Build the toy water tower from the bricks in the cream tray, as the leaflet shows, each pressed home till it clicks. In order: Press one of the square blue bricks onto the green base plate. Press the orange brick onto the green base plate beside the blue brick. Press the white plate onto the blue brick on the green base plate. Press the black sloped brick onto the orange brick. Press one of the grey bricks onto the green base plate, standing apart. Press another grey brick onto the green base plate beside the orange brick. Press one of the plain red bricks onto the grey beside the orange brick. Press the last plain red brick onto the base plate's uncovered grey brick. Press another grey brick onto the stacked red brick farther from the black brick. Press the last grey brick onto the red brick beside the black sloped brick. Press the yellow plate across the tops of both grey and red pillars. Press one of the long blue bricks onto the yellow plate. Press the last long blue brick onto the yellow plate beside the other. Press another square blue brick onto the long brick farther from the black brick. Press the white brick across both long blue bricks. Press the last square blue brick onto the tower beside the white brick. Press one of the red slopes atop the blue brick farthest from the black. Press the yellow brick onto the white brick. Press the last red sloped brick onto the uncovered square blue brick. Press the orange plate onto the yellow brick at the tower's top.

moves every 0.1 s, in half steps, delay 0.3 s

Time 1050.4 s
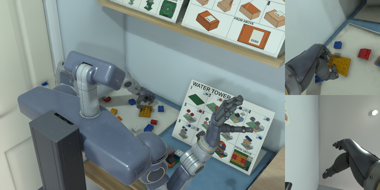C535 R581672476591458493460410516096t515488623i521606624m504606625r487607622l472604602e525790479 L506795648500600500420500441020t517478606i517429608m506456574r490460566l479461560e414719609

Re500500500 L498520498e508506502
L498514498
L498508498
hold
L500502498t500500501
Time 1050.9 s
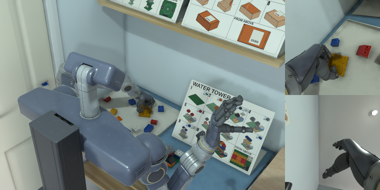C535 R581672476591459493460410516096t515488623i521606624m504606625r487607622l472604602e526790480 L506801648500600500420500441020t517478606i517429608m506456574r490460566l479461560e415722609

Lt501497501i501504500
Lt501496501i501505500
Lt501496500
Li499500500
Lt500501500i500502500
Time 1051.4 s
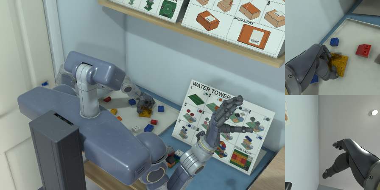C535 R581672476591458493460410516096t515488623i521606624m504606625r487607622l472604602e525790479 L506802648500600500420500441017t517476606i517431608m506456574r490460566l479461560e415722609

Lt500497499i500505498m500500498r500500498l500500498
Lt501493498i502509497m500500497r500500497
Lt501492498i502509496m500500497r500500497l501500497
Lt501491497i502511496m500500497r500500497
Lm500500497r500500497l501499498
Lm500500497r500500497l501500498
Lm500500497r500500497l500500498
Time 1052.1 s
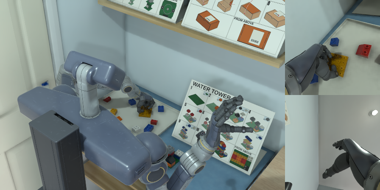C535 R581672476591458493460410516096t515488623i521606624m504606625r487607622l472604602e525790479 L506802648500600500420500441015t517475606i518432608m506456571r490460563l479461557e415722609

hold
Lm500500497r500499497l500500498
hold
Lm500500497l500499498
hold
L498500498m500499498r499499499l500499499
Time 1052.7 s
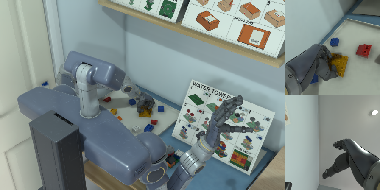C535 R581672476591458493460410516096t515488623i521606624m504606625r487607622l472604602e525790479 L506802648500600500420500441015t517475606i518433608m506456566r490460559l479461553e415722609

L499488496500496500500
L500472490500492500500
L506452475502484500500r500498499l500499499
L510438457500478500500
L517436436500474500500
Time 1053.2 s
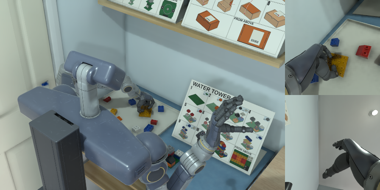C535 R581672476591459493460410516096t515488623i521606624m504606625r487607622l472604602e525790479 L506800647500600500421500439015t517475607i517433608m506455563r490458557l478459551e415722609

L521442419500472500500e525452499
L523452409500472500500e535460500
L523460407500470500500e547472500
L524466403500470500500e557480501
L525470401500472500500e570482498
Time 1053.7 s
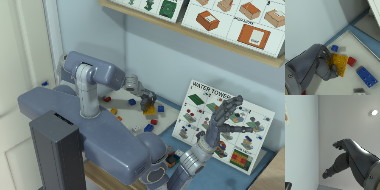C535 R581671476591458493460410516096t515488623i521606624m504606625r487607622l472604602e525790479 L510785632500600500437500423015t517475607i517433608m506455563r490457556l478458551e417710609

L525476399498472502500e581488494
L525482397498472502500e589492489
L525486397500472502500e598502483
L525490397500470502500e604504475
L525498397498470500500e604508466
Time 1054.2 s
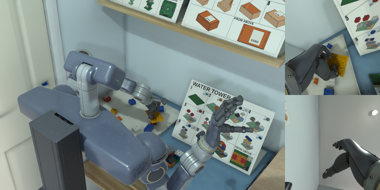C535 R581672476591459493460410516096t515488623i521606624m504606625r487607622l472604602e525790479 L517777605501600500460500408015t517475607i517433608m506455563r490457556l478458551e433704609

L525504401500472500500
L520512412500472502500
L517518426500472502500
L512524445500476500500e560526462
L506528463498480500500e542510469
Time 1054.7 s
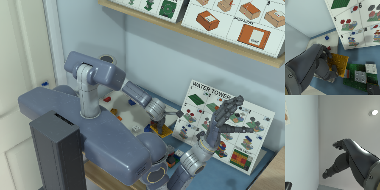C535 R581672476591459493460410516096t515488623i521606624m504606625r487607622l472604602e525790479 L525776577500600501487501401015t517475607i517433608m506455563r490457556l478458551e461705601

L502526480498486500500e525500479
L500520492e513498489
L498514498500498500500e505498495
L498508502
L498502502
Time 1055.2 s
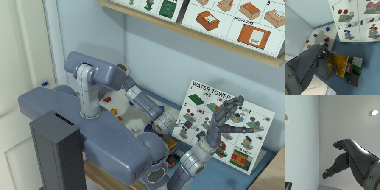C535 R581672476591459493460410516096t515488623i521606624m504606625r487607622l472604602e525790479 L527783566500600500506500400015t518475607i517433608m506455563r490457556l478458551e476710591

hold
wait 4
Lt499491496
hold
L496500501
hold
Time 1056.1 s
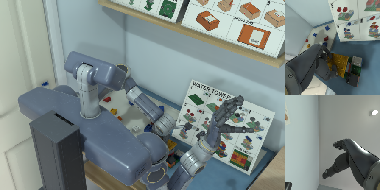C535 R581672476591459493460410516096t515488623i521606624m504606625r487607622l472604602e526790479 L527784566500600500506500400015t518475607i517433608m506455563r490457556l478458551e477710591

hold
hold
L498500500500498500500
L498504500500496500500
L498506500500496500500
L498508502
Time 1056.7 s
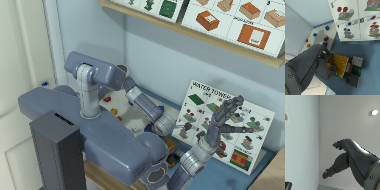C535 R581672476591459493460410516096t515488623i521606624m504606625r487607622l472604602e526790479 L527785566500600500506500400015t516474607i517433608m506455563r490457556l478458551e477710591

hold
L494502499
L497502497
L498502498
L500502498
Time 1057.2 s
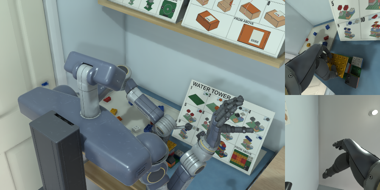C535 R581672476591459493460410516096t515488623i521606624m504606625r487607622l472604602e526790479 L527786567500600500509500400015t516474606i517433608m506455563r490457556l478458551e477711590

L502502500
L500502502
L495506503
L496522501
L496538499
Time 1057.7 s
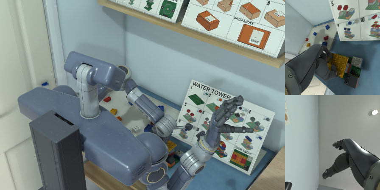C535 R581672476591459493460410516096t515488623i521606624m504606625r487607622l472604602e526790479 L528786567500600500509500400015t516474606i517433608m506455563r490457556l478458551e477712590

L496538499t502491497
hold
hold
hold
hold
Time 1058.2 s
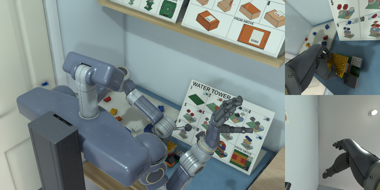C535 R580671475591458493460410516096t515488623i521606624m504606625r487607622l472604602e525790479 L528787567501600500509500400015t516474605i517432607m506455563r490457556l478458551e477713591

hold
L496536501
L496538501
L496538501495500503500
L496538501489500502500
L496536501491500502500
Le502510498
L496536499505500505500
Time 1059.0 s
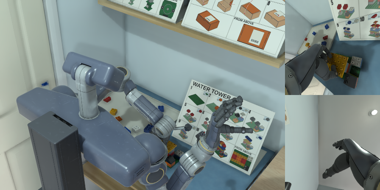C535 R580671475591458493460410516096t515488623i521606624m504606625r487607622l472604602e525790479 L528787567501600499508499400015t516474605i517432607m506455563r490457556l478458551e477713591

L497536497515500506500
L496536499511500505500
L497532497
L496516499495500503500
L496500499491500502500t502495501
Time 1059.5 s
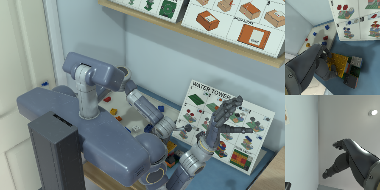C535 R580671475591458493460410516096t515488623i521606624m504606625r487607622l472604602e525790479 L528787567501600504509504400012t516472603i518433607m506455563r490457556l478458551e478713589

L497498495t501500502i501505498m500500503r500501502l500501501
Lt500507503i499494502m500501506r500501504l501501503
Lt499510503i498488503m500501510r500504507l501502507
L497498497t499510503i498490502m500501508r500502507l501501505
Lt499509502i498491502m500500505r500501505
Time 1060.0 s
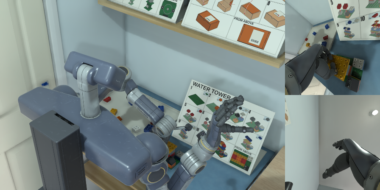C535 R582672476591459493460410516096t515488623i521606624m504606625r487607622l472604602e526790480 L528787567500600500509500400003t518466603i519442604m506455563r490457556l478459551e477713591

Li499494502r500499503l500500502
Lt499505501r500500502
Li500498501l500501502
Lt500497500i500503500m500500499r500500499
Lt501492499i501506499m500500497r500500497l501500498
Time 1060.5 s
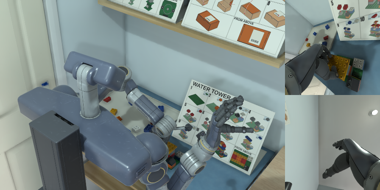C535 R581672476591459493460410516096t515488623i521606624m504606625r487607622l472604602e526790479 L527787566500600501509501400020t517478606i517429607m506457574r490460565l479460557e477712590

Lt501489497i501509497
Lt501492498i501506498m500500497r500500497l501499497
L498500502t500499500i500499500m500500497r500500497l501500498
L498490502t500508503i499492503m500500502r500500502l500500502
L498480500t500510503m500500505r500499503l500500504
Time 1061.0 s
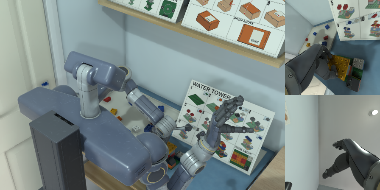C535 R581672476591459493460410516096t515488623i521606624m504606625r487607622l472604602e526790479 L527787566500600501509501400012t517473605i518435606m506456571r490460564l479461557e478712590

L496468499t500506501r500499503l500500503e496478501
L496462499t500501500r500500502l500500502e493472503
L498468500e496474499
L498482500e498478498
L498492500e501486496
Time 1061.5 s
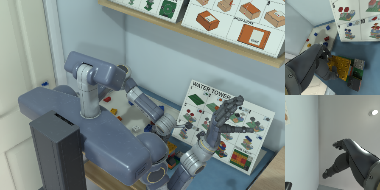C535 R581672476591459493460410516096t515488623i521606624m504606625r487607622l472604602e526790479 L527783567500600501509501400020t517478607i517429608m506457574r490459565l479461559e477710591

Le500494498
hold
hold
Lt500500501i500499502
Lt500505508i500492510m499499511
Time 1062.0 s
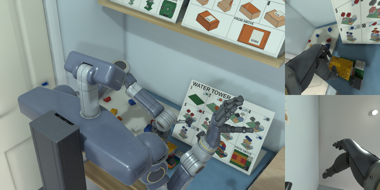C535 R581672476591459493460410516096t515488623i521606624m504606625r487607622l472604602e525790479 L527778567500600501509501400019t517477606i517429608m506456574r490460566l479461560e476705590

Lt501516516i501479516m498489532
Lt500526516i503471513m499461547
Lt500527508i505479506m501441536
Lt498518500i506492500m502450516
Lt498508498i504496499m502475502
Lt498504499m500492499
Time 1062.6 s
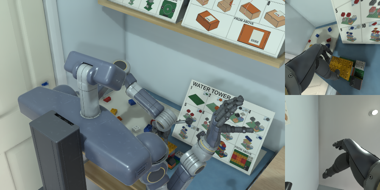C535 R581672476591459493460410516096t515488623i521606624m504606625r487607622l472604602e525790479 L527778567500600501509501400053t518494623i518406625m504444609r490460566l479461560e476705590

hold
hold
Lm500499500
L498496502500498500500t500487501i500509501m500509500
L497490503500494500500t500483501i500512501m500512500e498490500
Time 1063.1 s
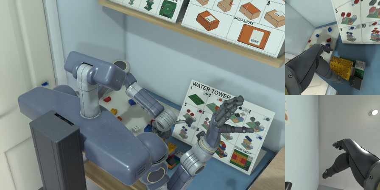C535 R581672476591459493460410516096t515488623i521606624m504606625r487607622l472604602e525790479 L527778567500600501509501400096t515513623i524394624m506394625r490460566l479461560e476705590

L493488511500488500500t500486501i500513500m500512500e497476497
L489488522500482500500t500488500i500511500m500512500e492476500
L484490533500478500500t500487500i500512500m500512500e486488509
L478494542500474500500t500488500i500512500m500512500e480500518
L476500552500472498500t500496500i500511500m500512500e475500521
L475506558500474500500t500498500i500505500m500505500
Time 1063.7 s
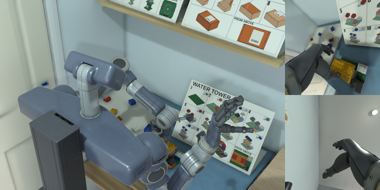C535 R581672476591459493460410516096t515488623i521606624m504606625r487607622l472604602e525790479 L526776569500600500517501402070t515495624i524410625m506409625r490460566l479461560e476701590

L474508560500474500500t500498500i500504500m500505500
L474512560500474500500t500497500
L474514560500474500500t500499500m500501500
L475516558500472500500t500493499i500504499m500504499r500500499l500500499e476508517
L475520556500472500500t500498500i500501500m500501500r499500500e480510514
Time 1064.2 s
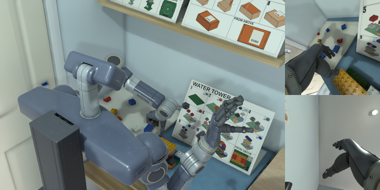C535 R581672476591459493460410516096t515488623i521606624m504606625r487607622l472604602e525790479 L520777584500600500542500409045t515484624i524424625m506423625r490460566l479461560e469702595

L475524556500474500500i500499500m501500500r499500500e480514514
L476524550500474500500r500500501
L480524541502474500500t500501500m500499500
L485524531502474498500
L489522522500474498500l500500501
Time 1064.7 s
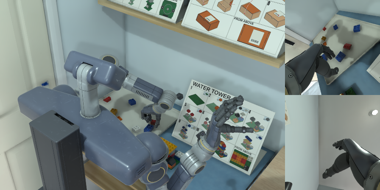C535 R581672476591459493460410516096t515488623i521606624m504606625r487607622l472604602e525790479 L514782600500600499564500423038t515480624i524427625m506426625r490460566l478461559e462705600

L493518513500474500500
L497514505500476500500
L498510502500482500500
L498506500500490500500
L498502500500494500500
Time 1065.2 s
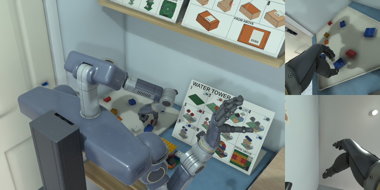C535 R581672476591459493460410516096t515488623i521606624m504606625r487607622l472604602e525790479 L510789609500600500581500441040t515481624i524425625m506425625r490460566l478461560e461711602

hold
hold
hold
L498506500
L498514500
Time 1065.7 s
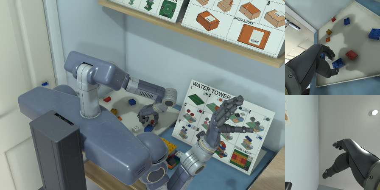C535 R581672476591459493460410516096t515488623i521606624m504606625r487607622l472604602e525790479 L510791609500600500587500450040t515481624i524425625m506425625r490460567l478461560e462714601

L498518500e505504497
L498520500
L498518500
L498518500t500496500i500504500m500504500
L498514500t500495500
L498508498i500504500m500504500
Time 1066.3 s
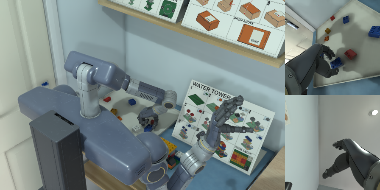C535 R581672476591459493460410516096t515488623i521606624m504606625r487607622l472604602e525790479 L510794609500600500587500450040t515481624i524425625m506425625r490460567l478461560e463715601

Lt500496500i500504500m500504500
Lt500496500i500504500m500504500
Lt500499500i500504500m500505500
Lt500494498m500502499r500500499l501500499
Lt502479494i499509498m500508497r500500497l501500498
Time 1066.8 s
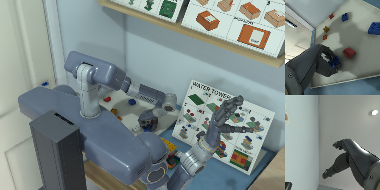C535 R581672476591459493460410516096t515488623i521606624m504606625r487607622l472604602e525790479 L510798609500600500587500450030t515476624i524430625m506430625r490460567l478461560e464717601

Lt504465487i498515495m500514494l501500497
Lt504464486i498517494m499517493r500500497
Lt504464485i498519493m499519492r500500497l501500497
L498498500r500500497
L498492500500508498500r500500497l500500498
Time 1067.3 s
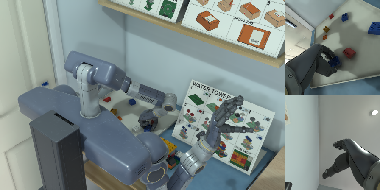C535 R581672476591459493460410516096t515488623i521606624m504606625r487607622l472604602e525790479 L510798609500600500587500450025t515473624i524432625m507432625r490460564l479461557e464717601

L498484498500518498500i497518494r500500497l500500498
L502472490500530500500
L504464482500542500500r500499497l500499498e491462502
L507458471500548500500
L509454461502550500500
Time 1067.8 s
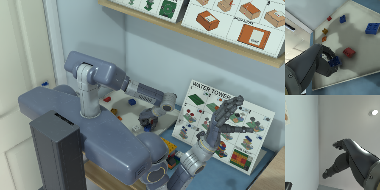C535 R581672476591459493460410516096t515488623i521606624m504606625r487607622l472604602e525790479 L510795609500600500581500442025t515473624i524433625m507433625r490460559l479461554e462716601

L515454452500552500500r500499499l500499499
L516456446500554500500e497460493
L517460442500552500500e502464490
L518464438500552500500r499499499l500499499e502468490
L519470437500552500500e502474492
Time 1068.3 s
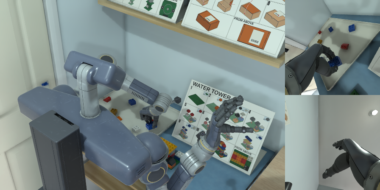C535 R581672476591458493460410516096t515488623i521606624m504606625r487607622l472604602e525790479 L514784599500600500545500411025t515473624i524433625m507433625r490459557l478459552e460705601

L519474437498552500500e505474489
L518478438500552500500e501480494
L515484442500552500500e501488494
L514494448500552500500e496492501
L512500458498552500500e491494502
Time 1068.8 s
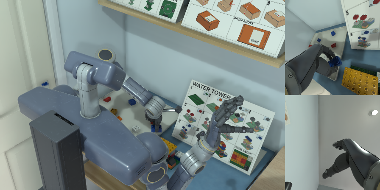C535 R581672476591459493460410516096t515488623i521606624m504606625r487607622l472604602e525790479 L519775582500600500496500400025t515473624i524433625m507433625r490458556l478458551e461696599

L509508467498550500500e486500507
L506514475500548500500e481502512
L502516484500538500500
L500516492498526498500
L498514498498514498500
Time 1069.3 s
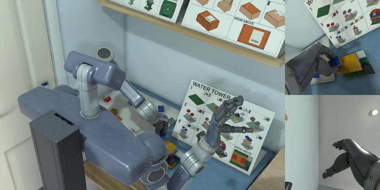C535 R581672476591459493460410516096t515488623i521606624m504606625r487607622l472604602e525790479 L523775570499600500449500414025t515473624i524433625m507433625r490458556l478458551e459694598

L498510500
L498506500
hold
hold
L498500500
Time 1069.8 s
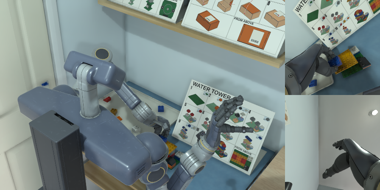C535 R581672476591459493460410516096t515488623i521606624m504606625r487607622l472604602e525790479 L524779568500600500435500424025t515473624i524433625m507433625r490458556l478458551e456696601

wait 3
L498500500
L498502500
L498506500
L498508500t505464485r500499500
L496506499
hold
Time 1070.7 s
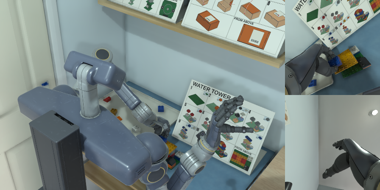C535 R581672476591459493460410516096t515488623i521606624m504606625r487607622l472604602e525790479 L524780568500600499435500424025t515473624i524433625m507433625r490458556l478458551e457696601

hold
L497504497
L499504496
L501504496
L500504500
L500506502
L498516502
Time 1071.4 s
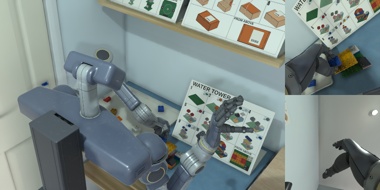C535 R581672476591459493460410516096t515488623i521606624m504606625r487607622l472604602e525790479 L524780568500600500435500424025t515473624i524433625m507433625r490457556l478458551e457697601

L496528499e508512500
L494528499
hold
hold
L496524499
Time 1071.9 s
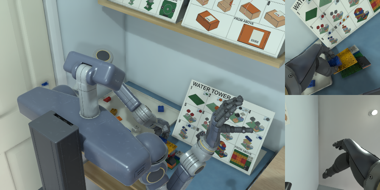C535 R581671476591458493460410516096t515488623i521606624m504606625r487607622l472604602e525790479 L524782568501600500435501424025t515474624i524434625m507434624r490457556l478458551e458698601

L496526499
hold
L496524499
L496514499
L494502499t503471490i498513496m499513495
L494500499t501490498i499505499m500505499
